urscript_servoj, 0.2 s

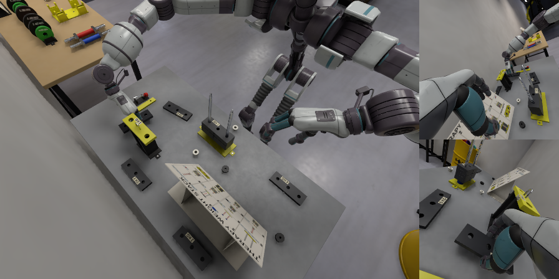R joints 116 50 -108 66 137 -63 -86, 818 -361 60, 1 1 -100, 10 99 1, 50, tips 21 22 153, 30 92 155, 5 92 155. L joints 150 82 -108 123 114 -46 -15, 605 262 384, 18 -24 -95, -58 75 -30, 66, tips 21 -15 153, 30 -101 155, 5 -101 154. Torso joints 435. Base. Camera 985 303 881, -38 -33 -87, -70 72 3
servoj([2.0247, 0.8671, -1.8935, 1.1446, 2.3982, -1.0935, -1.4935]) # right
rq_move(149) # right
set_thumb([0.021, 0.022, 0.153]) # right
set_index([0.030, 0.092, 0.155]) # right
set_middle([0.005, 0.092, 0.155]) # right
servoj([2.6218, 1.4252, -1.8892, 2.1508, 1.9882, -0.8000, -0.2533]) # left
rq_move(114) # left
set_thumb([0.021, -0.015, 0.153]) # left
set_index([0.030, -0.101, 0.155]) # left
set_middle([0.005, -0.101, 0.154]) # left
set_torso([0.435])
set_base([0.000, 0.000, 0.0000])

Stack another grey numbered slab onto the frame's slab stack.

servoj([2.0332, 0.8753, -1.8934, 1.1573, 2.3940, -1.0955, -1.4851]) # right
rq_move(181) # right
set_thumb([0.024, 0.059, 0.143]) # right
set_index([0.030, 0.067, 0.149]) # right
set_middle([0.006, 0.078, 0.151]) # right
servoj([2.6226, 1.4290, -1.8888, 2.1537, 1.9882, -0.8010, -0.2537]) # left
rq_move(113) # left
set_base([0.000, 0.000, 0.0001])
